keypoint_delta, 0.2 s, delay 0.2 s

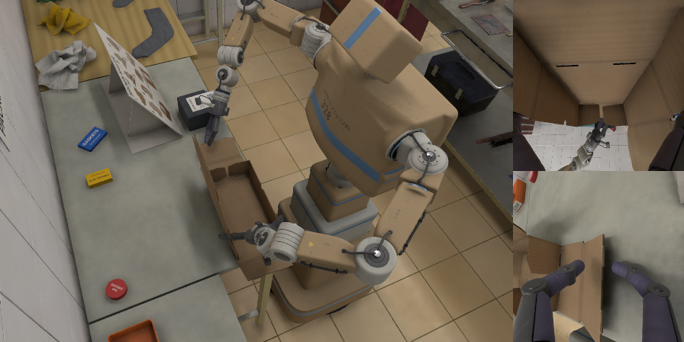R -119 1147 989, -26 66 -70, -27 65 71, 34, tips 0 -26 146, 0 25 147. L 36 1136 642, -22 73 64, -94 2 -34, 126, tips 0 97 130, 0 -96 133. Base. Camera 1189, 4 80 60, 100 -5 0

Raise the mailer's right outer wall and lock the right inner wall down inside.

R504506489496510512505489488t500510500i500492500 L500501500500500500500499500t500498501i500501501 B500500500
